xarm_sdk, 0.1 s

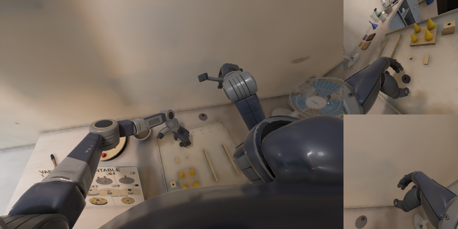R 432 -367 422, 35 -24 -91, 74 -52 42, 36, tips 15 21 124, 23 72 125, 7 72 125, -10 40 66, -22 39 59. L 327 -156 55, 0 1 -100, 76 65 0, 55, tips 15 -12 124, 24 -82 126, 6 -82 125, -10 -40 66, -21 -39 60. Base. Head -17 57. Camera 100 -24 787, 52 -16 -84, -30 -95 0
right.set_servo_cartesian([432.4, -367.3, 421.7, 155.0, 0.1, 55.2])
right.set_gripper_position(316)
right.move_thumb(15.1, 21.4, 124.1)
right.move_index(23.4, 71.9, 125.3)
right.move_middle(6.5, 72.3, 125.3)
right.move_ring(-9.9, 40.2, 65.8)
right.move_little(-21.5, 39.0, 59.2)
left.set_servo_cartesian([326.6, -156.1, 55.3, 179.9, -0.5, 130.7])
left.set_gripper_position(485)
left.move_thumb(14.8, -12.0, 124.4)
left.move_index(23.6, -81.9, 125.7)
left.move_middle(6.4, -81.7, 125.3)
left.move_ring(-9.8, -40.3, 66.0)
left.move_little(-21.2, -39.1, 59.6)
base.move(0.0, 0.0, 0.0)
head.move(-17.5, 57.1)

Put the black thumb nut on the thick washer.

right.set_servo_cartesian([432.6, -366.9, 421.8, 155.0, 0.1, 55.2])
right.move_thumb(14.7, 20.9, 124.2)
right.move_middle(7.3, 72.3, 125.2)
right.move_ring(-9.9, 40.3, 65.1)
right.move_little(-21.3, 38.9, 59.2)
left.set_servo_cartesian([321.7, -164.4, 49.5, 180.0, -0.1, 130.1])
left.set_gripper_position(482)
left.move_thumb(15.0, -12.1, 124.4)
left.move_index(23.6, -82.4, 125.7)
left.move_middle(6.4, -81.0, 125.3)
left.move_little(-21.0, -39.1, 59.7)
